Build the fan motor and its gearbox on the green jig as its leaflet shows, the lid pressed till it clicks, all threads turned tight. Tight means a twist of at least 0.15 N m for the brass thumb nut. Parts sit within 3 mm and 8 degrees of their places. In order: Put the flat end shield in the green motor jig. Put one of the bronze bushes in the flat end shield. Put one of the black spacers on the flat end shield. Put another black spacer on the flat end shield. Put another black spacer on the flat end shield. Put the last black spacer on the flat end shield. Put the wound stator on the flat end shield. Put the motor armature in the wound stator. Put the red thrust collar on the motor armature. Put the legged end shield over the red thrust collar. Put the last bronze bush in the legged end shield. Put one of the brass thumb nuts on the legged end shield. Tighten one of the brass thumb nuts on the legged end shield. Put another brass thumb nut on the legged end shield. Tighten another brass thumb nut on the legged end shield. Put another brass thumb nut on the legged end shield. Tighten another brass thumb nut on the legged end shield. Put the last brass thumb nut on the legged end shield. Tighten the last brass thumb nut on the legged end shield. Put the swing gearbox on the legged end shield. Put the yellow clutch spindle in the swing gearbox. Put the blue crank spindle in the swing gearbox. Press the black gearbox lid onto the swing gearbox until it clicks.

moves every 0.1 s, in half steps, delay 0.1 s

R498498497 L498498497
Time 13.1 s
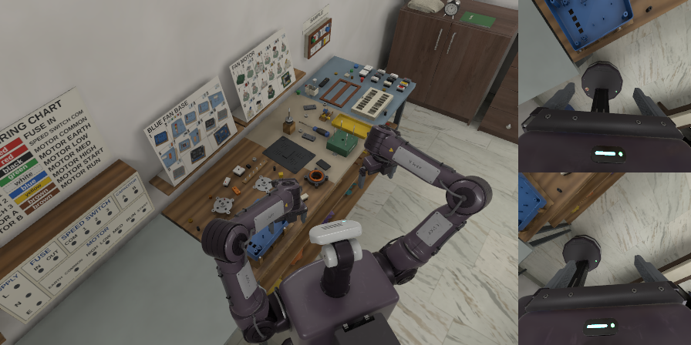C549 R584768462500600500594500535110e620703395 L503789431500600500594500535110e463696363

R499494496 L498494497
R500480497e498482504 L499482498e502484503
R499464498e498464504 L500466497e501466504
R498452497e495454503 L499452496e501456502
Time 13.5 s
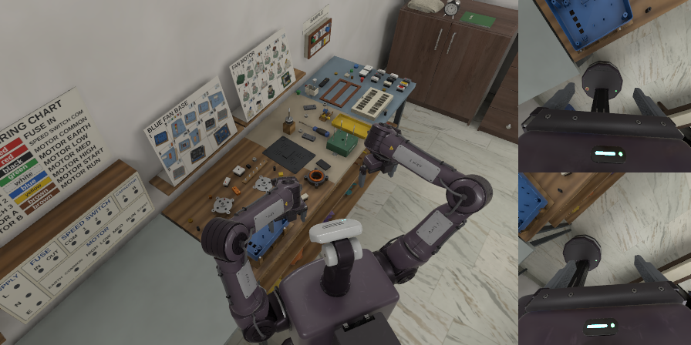C549 R584763462500600500594500535110e620699395 L503785432500600500594500535110e463692363

R499448496e493454500 L499448496e502458499
R499452496e494456502 L498452497e503460500
R498456497e497458502 L498458497e502460503
R498458497e498460504 L499460498e501460504
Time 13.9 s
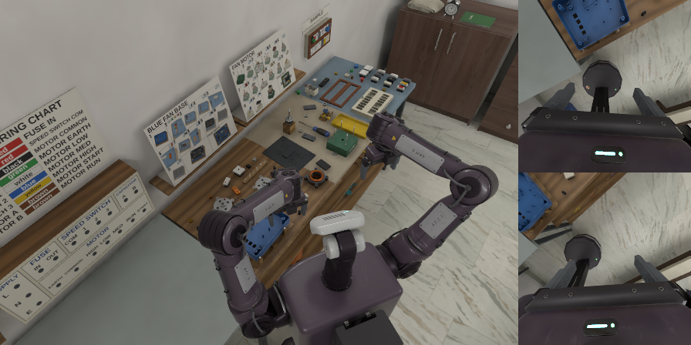C549 R584753462500600500594500535110e619689395 L503774431500600500594500535110e463683362

R499462498e501462504 L500462497e502462506
R500474497e507468507 L499474496e500464510
hold
hold
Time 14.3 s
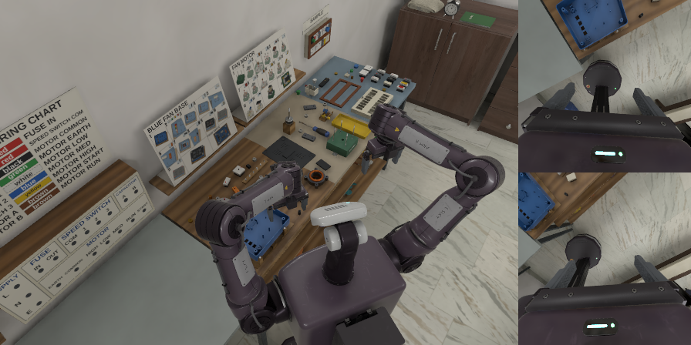C549 R584748462500600500594500535110e620683395 L503769431500600500594500535110e463676363

R498498497
L499496498
hold
hold
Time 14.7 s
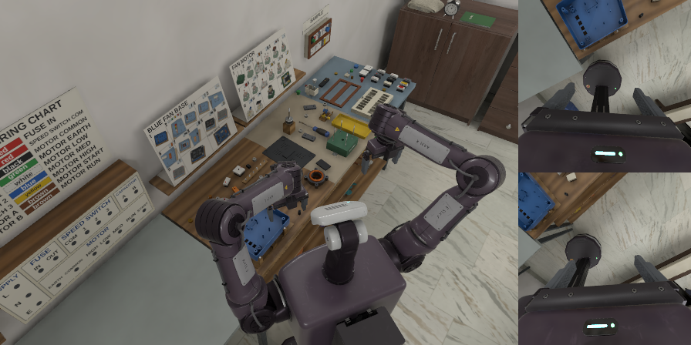C549 R584748462500600500594500535110e620683395 L503769431500600500594500535110e463676363

L498498497500498500500
L497498500502496499500
L496498501502492499500
L494498499502486499500
L493496500502482499500
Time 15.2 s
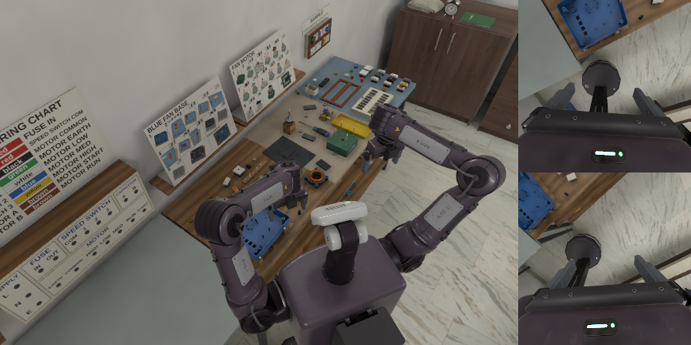C549 R584748462500600500594500535110e620683395 L503769432500600500592500539110e462676363

L491496501503478498500
L492496503503472498500
L490496503502468496500e493502500
L487496506502466496500
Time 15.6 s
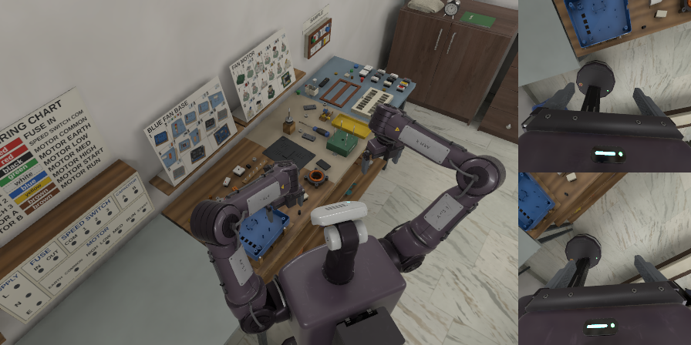C549 R584748462500600500594500535110e620683395 L502768433502600502583497556110e460677363

L486496505505462497500
L485496506504456495500
L482496506504452495500e483506500
L481496508504448495500e484504499
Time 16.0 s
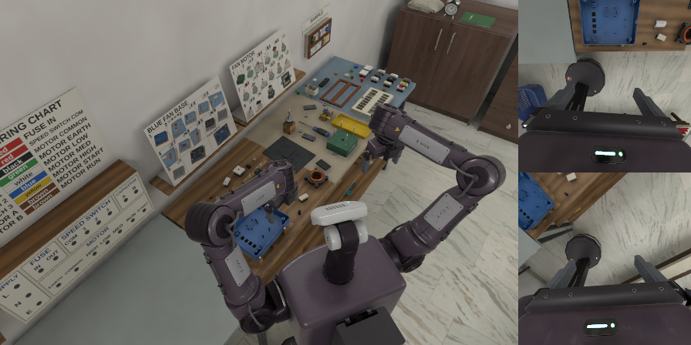C549 R584748462500600500594500535110e620683395 L499768435504600505561493579110e455678363

L479496508503446493500e480506499
L477496509503442490500e476508500
L477496509503438490500e474510499
L473496507503436490500e476510500
